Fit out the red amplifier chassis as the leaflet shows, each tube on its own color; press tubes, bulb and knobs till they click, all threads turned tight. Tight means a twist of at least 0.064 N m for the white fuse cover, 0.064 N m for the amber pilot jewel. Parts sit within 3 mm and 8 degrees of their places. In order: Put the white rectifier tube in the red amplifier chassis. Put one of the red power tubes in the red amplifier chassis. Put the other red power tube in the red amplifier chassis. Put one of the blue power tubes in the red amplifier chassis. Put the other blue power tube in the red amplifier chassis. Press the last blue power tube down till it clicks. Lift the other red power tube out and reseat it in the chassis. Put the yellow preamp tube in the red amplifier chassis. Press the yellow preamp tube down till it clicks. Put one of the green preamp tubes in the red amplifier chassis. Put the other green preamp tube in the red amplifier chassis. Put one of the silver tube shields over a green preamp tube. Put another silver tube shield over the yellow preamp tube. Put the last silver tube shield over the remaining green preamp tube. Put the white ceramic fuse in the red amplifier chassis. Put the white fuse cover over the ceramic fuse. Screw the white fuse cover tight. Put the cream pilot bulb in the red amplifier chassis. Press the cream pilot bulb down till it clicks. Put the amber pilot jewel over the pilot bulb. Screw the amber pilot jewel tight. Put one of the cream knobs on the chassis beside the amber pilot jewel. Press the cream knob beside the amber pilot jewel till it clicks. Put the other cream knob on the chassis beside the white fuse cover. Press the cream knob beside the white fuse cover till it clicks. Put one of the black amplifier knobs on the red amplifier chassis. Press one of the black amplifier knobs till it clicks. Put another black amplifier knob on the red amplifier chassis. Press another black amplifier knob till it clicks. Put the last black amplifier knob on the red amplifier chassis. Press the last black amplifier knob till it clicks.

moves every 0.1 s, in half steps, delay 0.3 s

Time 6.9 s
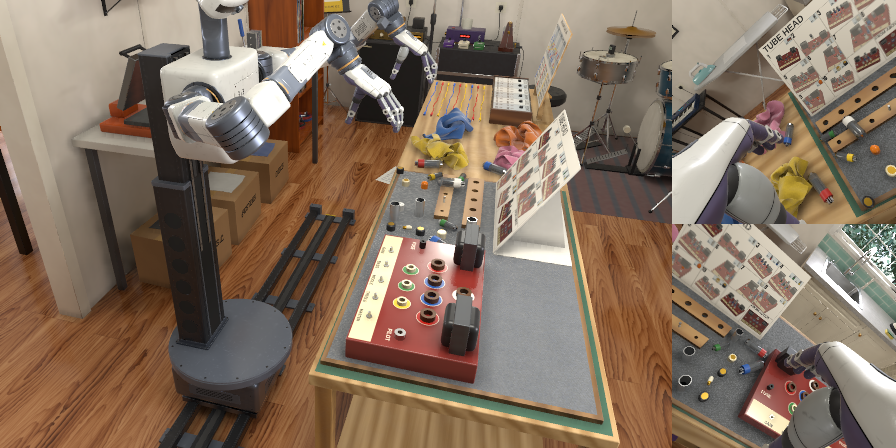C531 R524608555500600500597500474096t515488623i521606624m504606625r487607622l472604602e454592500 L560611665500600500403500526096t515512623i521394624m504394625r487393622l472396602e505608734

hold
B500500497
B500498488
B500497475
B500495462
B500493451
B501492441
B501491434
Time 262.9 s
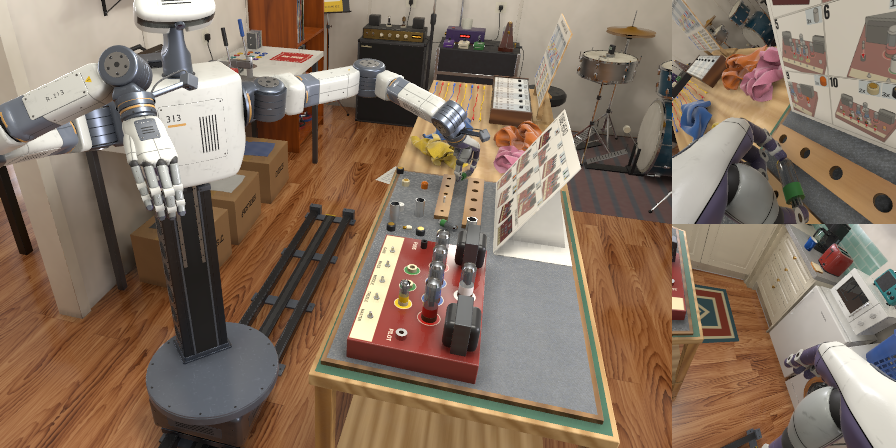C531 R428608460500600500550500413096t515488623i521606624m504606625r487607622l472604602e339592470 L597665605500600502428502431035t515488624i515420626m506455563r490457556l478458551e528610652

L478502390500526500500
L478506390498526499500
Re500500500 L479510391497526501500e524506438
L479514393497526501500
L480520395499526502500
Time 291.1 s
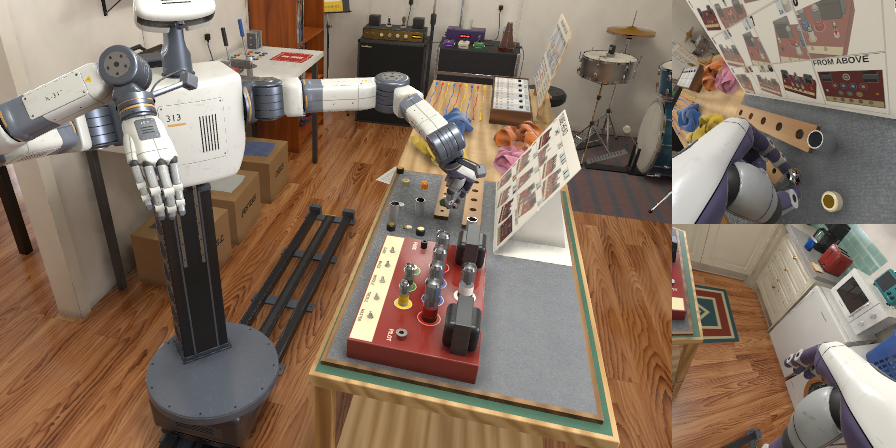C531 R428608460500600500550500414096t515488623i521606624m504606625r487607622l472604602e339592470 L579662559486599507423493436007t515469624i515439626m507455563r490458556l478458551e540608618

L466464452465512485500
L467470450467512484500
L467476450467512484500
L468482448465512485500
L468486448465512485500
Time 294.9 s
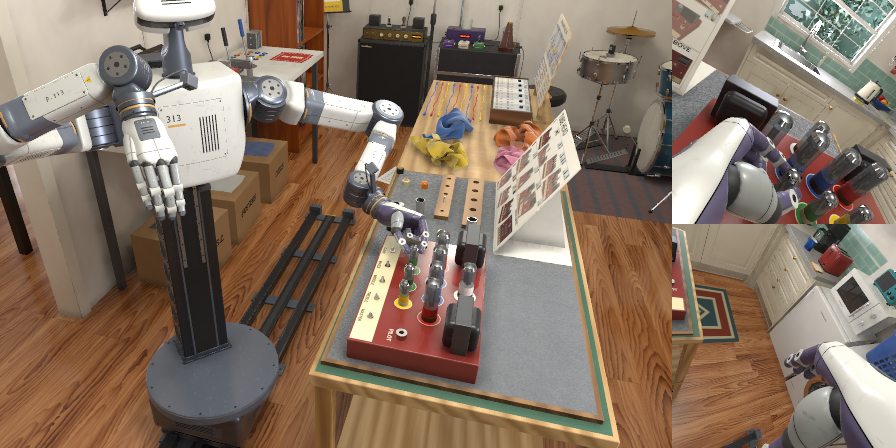C531 R428608460500600500550500414096t515488623i521606624m504606625r487607622l472604602e339592470 L547662503508535407400499491007t515469624i515438626m507455562r490457555l478458551e536633624

L500504500
L500508500e495514502
L500510500e494518504
L500508500e494516504
L500506500
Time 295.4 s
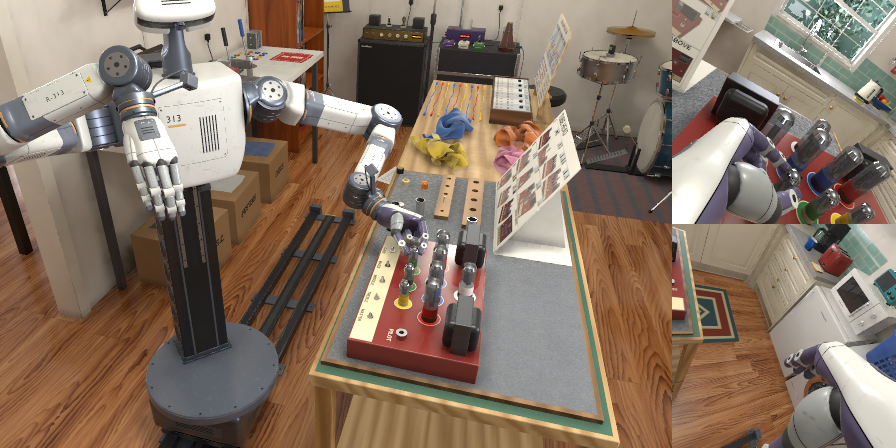C531 R428608460500600500550500414096t515488623i521606624m504606625r487607622l472604602e339592470 L547664503508536407400499491007t515469624i515438626m507455562r490457555l478458551e535636624

L500500500
hold
hold
hold
hold
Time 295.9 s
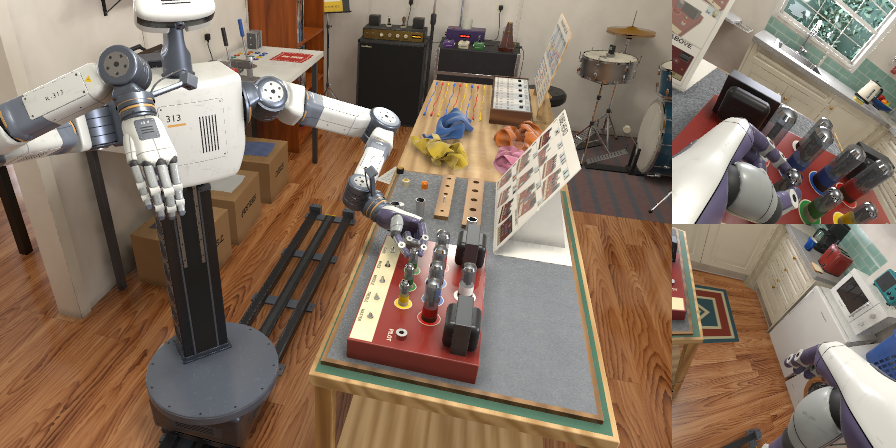C531 R428608460500600500550500414096t515488623i521606624m504606625r487607622l472604602e339592470 L547665503508535407400499491007t515469624i515439626m507455562r490457555l478458551e534638625

hold
Lt501486496i502515495m499500501r500500501
L500504500t503474490i505526488m499500502r500501502l501501501
L498508499t505462481i508537478r500501501
L498510499t505461480i508538478m500500501e496512499
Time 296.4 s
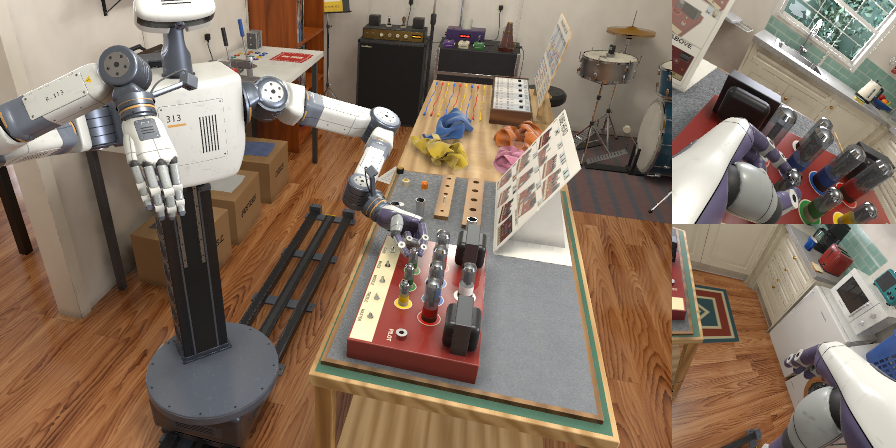C531 R428608460500600500550500414096t515488623i521606624m504606625r487607622l472604602e339592470 L547665503508535407400499491007t515469624i515439626m507455562r490457556l478458551e535638625

L500512500m500500499r500499499l500499500e495516502
L500516500e493518502
L501518498l500499499e493518502
L499520497e493518502
L499524497e493518502
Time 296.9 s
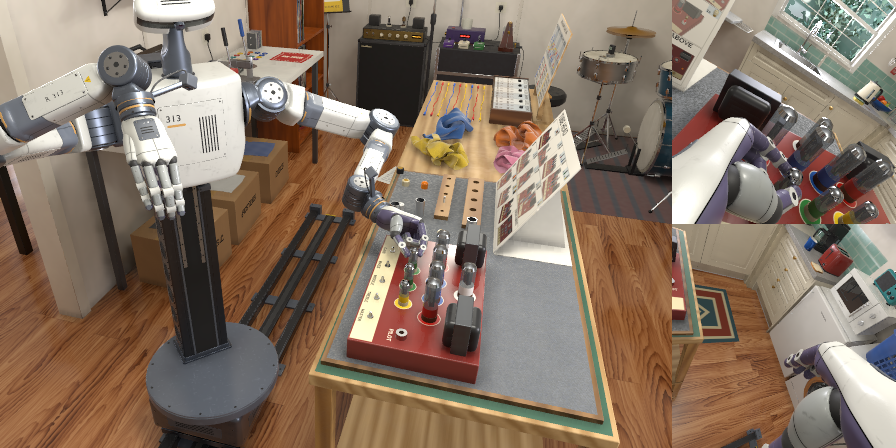C531 R428608460500600500550500414096t515488623i521606624m504606625r487607622l472604602e339592470 L546665503508535407400499491005t517468624i516440625m506455563r490457556l478458551e534640625

L499526497e493518502
L499528497e493520502
L499532497e493520502
L499534497e491520501
L499536497e491520501
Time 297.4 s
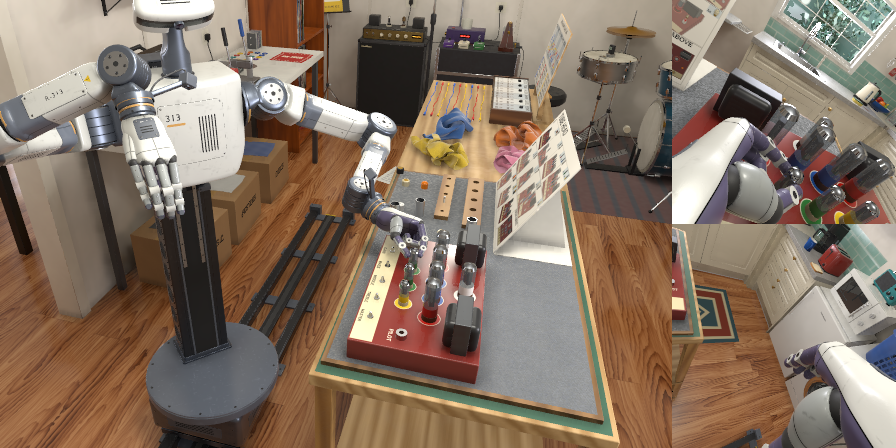C531 R427608460500600500550500414096t515488623i521606624m504606625r487607622l472604602e339592470 L546666503508534406400500491005t518467624i517439625m506455563r490457556l478458551e533643626

L499538497e489524500
L503504497500500500500e500498500
L503502497503500503500e504490499
hold
hold
